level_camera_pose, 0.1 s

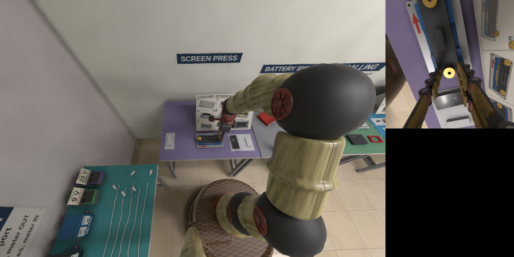R 176 743 408, 0 100 -1, 16 1 99, 33. Camera 1507, 0 85 53, 100 0 0
R544686352500600499516501599033

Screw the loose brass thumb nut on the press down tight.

R544686352500600499466501594033
